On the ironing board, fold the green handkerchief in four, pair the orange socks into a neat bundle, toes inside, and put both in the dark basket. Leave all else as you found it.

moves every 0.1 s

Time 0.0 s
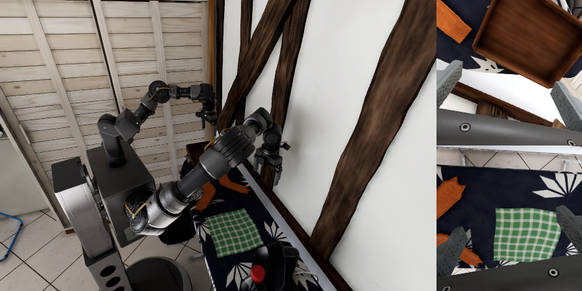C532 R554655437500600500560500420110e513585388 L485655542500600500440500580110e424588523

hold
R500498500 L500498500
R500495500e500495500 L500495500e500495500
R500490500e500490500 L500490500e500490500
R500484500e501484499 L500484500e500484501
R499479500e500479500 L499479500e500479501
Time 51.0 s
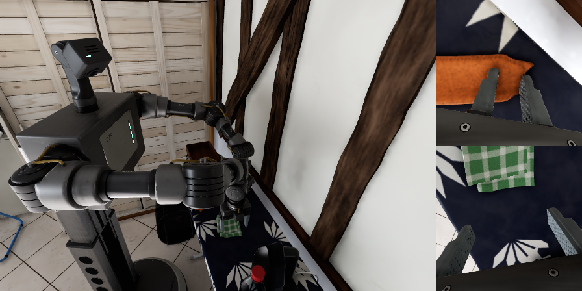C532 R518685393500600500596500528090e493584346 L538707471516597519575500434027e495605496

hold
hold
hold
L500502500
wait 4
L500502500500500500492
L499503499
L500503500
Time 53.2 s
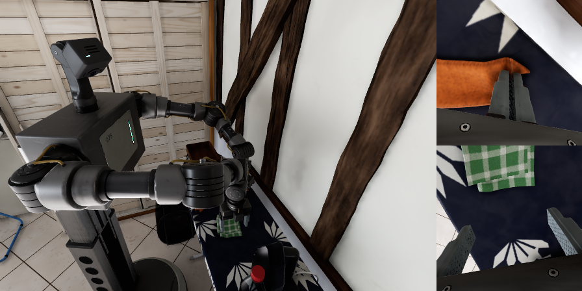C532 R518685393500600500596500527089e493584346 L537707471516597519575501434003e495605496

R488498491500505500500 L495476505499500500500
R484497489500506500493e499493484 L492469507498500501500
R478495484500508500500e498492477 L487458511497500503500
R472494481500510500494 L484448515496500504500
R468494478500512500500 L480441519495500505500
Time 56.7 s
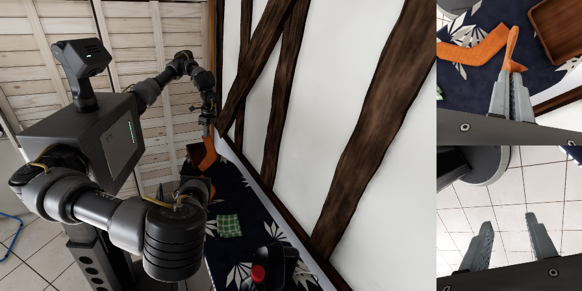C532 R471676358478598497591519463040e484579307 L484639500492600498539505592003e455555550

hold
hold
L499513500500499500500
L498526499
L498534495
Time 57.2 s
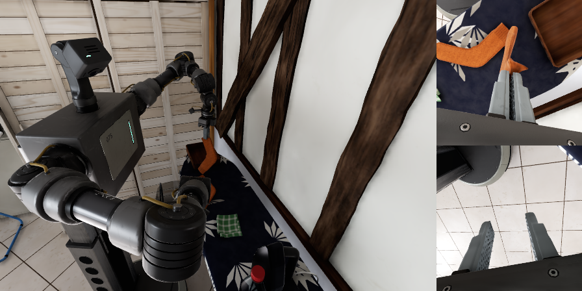C532 R471676358479598497591519463040e484579307 L483644500492600498538505592003e456558550

L499534490
R500500500 L498534479500500500500
L497535468501500500500e534512473
L496536461e539512465
L496536459501500500500
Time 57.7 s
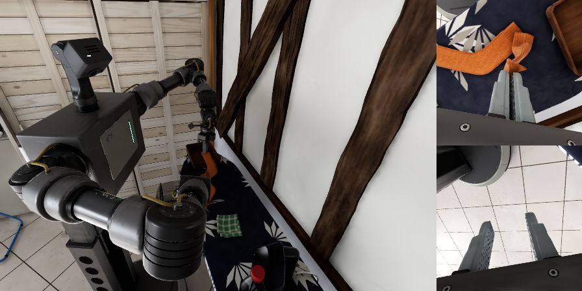C532 R471676358479598497591519463040e484579307 L483661489491600499538504592003e470565541

L496535460501500500500
L497536460
L496536461501500500500
L496536461
L496536460501500499500
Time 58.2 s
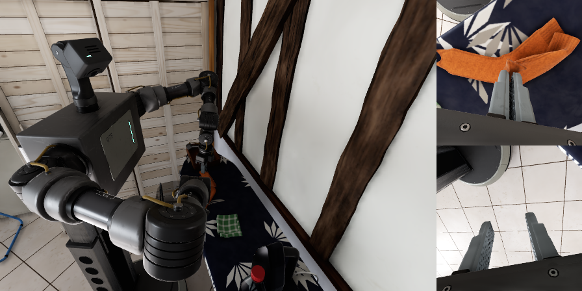C532 R471676358479598497591519463040e484579307 L481679470491600501538503592003e487577520

L496536460e522528452
L496536460501500500500e519529450
L496536461501500500500e514532454
L496535463501500500500e508542463
L497531465e504539466
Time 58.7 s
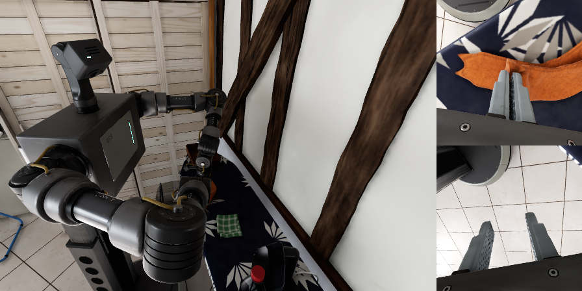C532 R471676358479598497591519463040e484579307 L480696451491600503538501592003e496593498

L497525472e501532473
L497517481500500499516e501517480
L498506491e500507490
L499498496500500499534
L499490499500502500500
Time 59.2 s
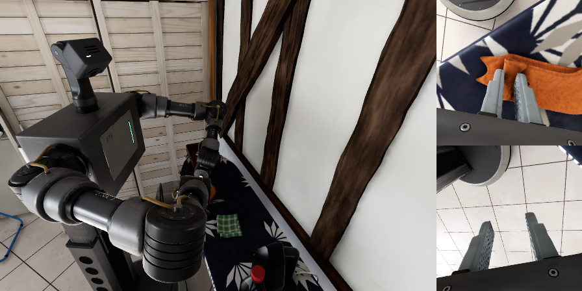C532 R471676358479598497591519463040e484579307 L479703442492600504538500592021e497601490

L497484498500505501534
L493473496500513502500
L490465493500518502500
L492472494500515502500
hold
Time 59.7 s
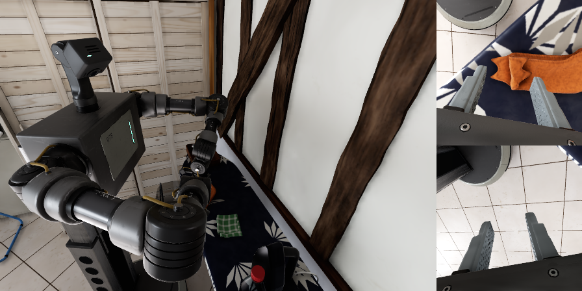C532 R471676358478598497591519463040e484579307 L477691440490599505555501583055e498592487

hold
hold
hold
hold
L505513499503501495503
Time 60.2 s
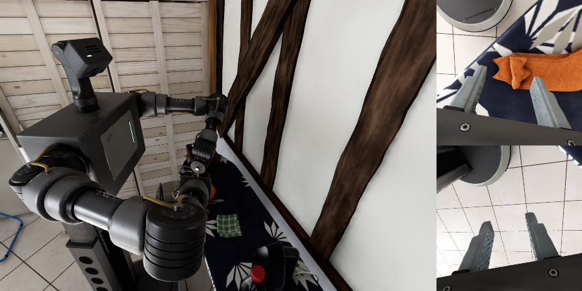C532 R471676358478598497591519463040e484579307 L477691440489599505556502583055e498592487

L510526499506503492500
L510530499506503492500e499519472
L507523499504502495500e499513481
L503518500
L501517500
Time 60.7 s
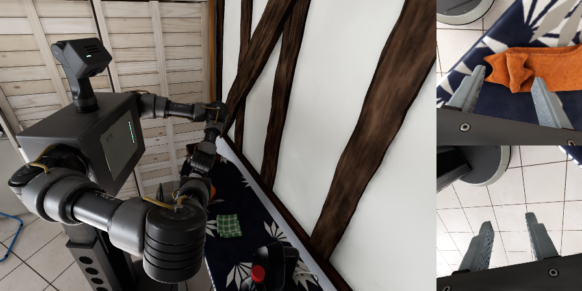C532 R471676358478598497591519463040e484579307 L480702439499599513558490581058e498599478

L500516501500500499500
L500514501
L499509500
L500504499
hold
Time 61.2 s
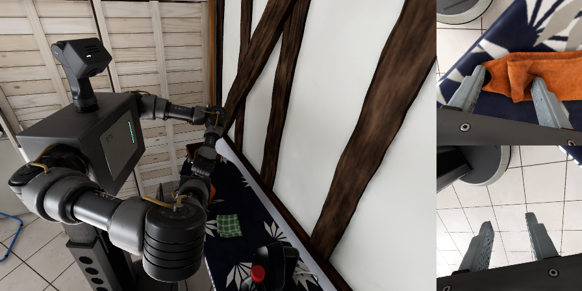C532 R471676358479598497591519463040e484579307 L480707440499599513558490580058e497604478

hold
hold
L501501501500500500492
L501501502
L502501503
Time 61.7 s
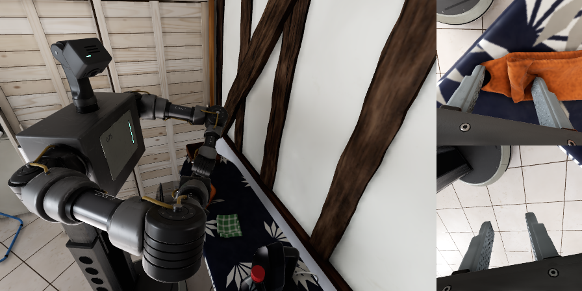C532 R471676358479598497591519463040e484579307 L480707440499599512559491580058e497604478

L502501504
L503501505
L503501506500500500492
L503501506
L502500505500500500492
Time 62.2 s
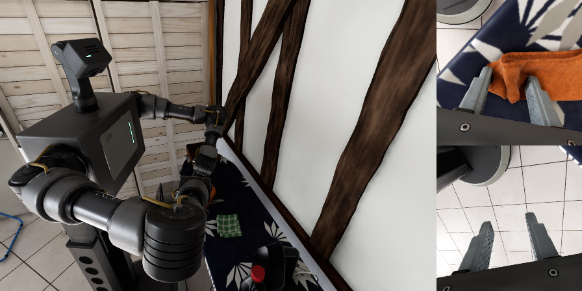C532 R471676358478598497591519463040e484579307 L481708442499599512559491580036e497604480

L502500504
L501500503501500499492
L501501504
L501500504500500500492
L502500504
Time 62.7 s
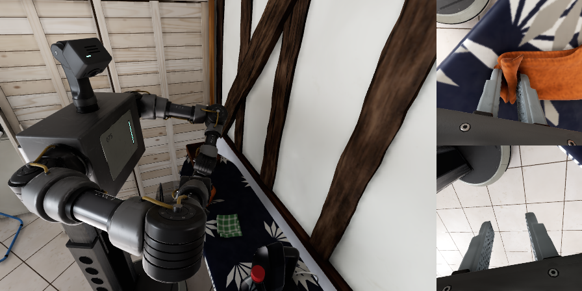C532 R471676358479598497591519463040e484579307 L482707444500599513559490580019e497603482

L502500503500500500492
L501501503500500500500
L500501501500500500495
hold
L500501500500500500497
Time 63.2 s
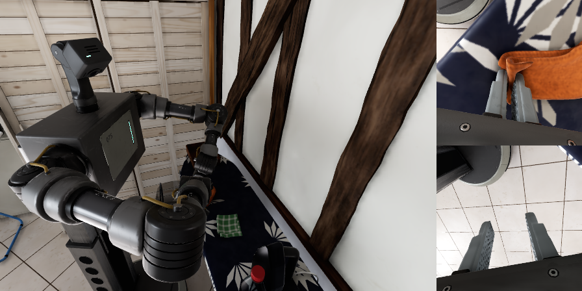C532 R471676358479598497591519463040e484579307 L482707445500599513559490580007e497603483

hold
hold
L500488501498499501500
L501476503494498503500
L504470509487495505500e497475552
L506475516481492506500
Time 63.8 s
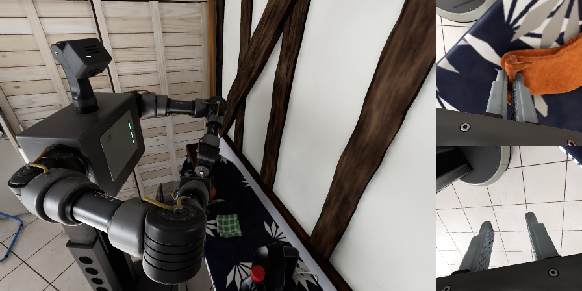C532 R471676358478598497591519463040e484579307 L483699447495600502555501583007e497598492

L507485522477489506500
L507494525476487506500
L507505525478488505500
L506511522481489503505
L504510517486492502500
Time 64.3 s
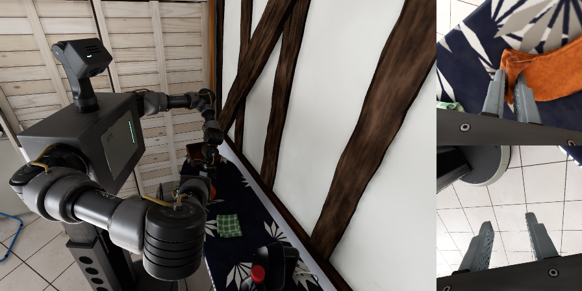C532 R471676358479598497591519463040e484579307 L486699458492594466538534586012e481600530

L503504513491495501519
L503496510
L502490510500499500518
L503481512506500499500
L502475515511503498506
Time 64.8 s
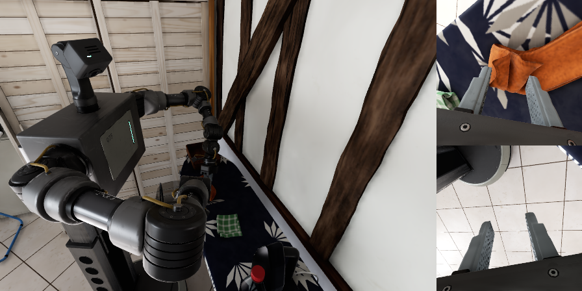C532 R471676358478598497591519463040e484579307 L487695464493593465536535586049e474599539

L501475518512513495500e510471491
L499481519510525493500e508472493
L497489519506533493500
L496495518503536493500
L496498517501536494500
